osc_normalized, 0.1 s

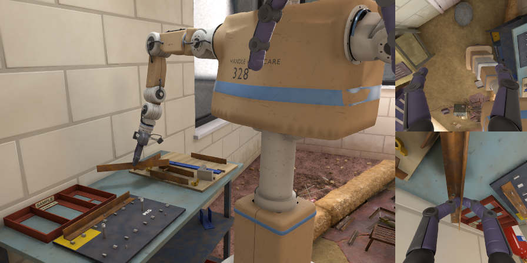R 156 -609 950, 32 -16 -93, 43 90 -1, 0, tips 0 -6 145, 0 7 146. L 425 329 1387, 0 0 -100, 0 -100 0, 126, tips 0 75 146, 0 -74 147. Base. Camera 703 485 1391, -61 -75 -25, -77 64 -1

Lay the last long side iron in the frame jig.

[0.099, 0.111, -0.001, 0.004, 0.000, 0.084, 1.00, 0.000, 0.000, 0.000, 0.000, 0.000, 0.000, 0.000, 0.000, 0.000, 0.000, 0.000, 0.000, -1.00, 0.000, 0.000, 0.000, 0.000, 0.000, 0.000, 0.000, 0.000, 0.000]
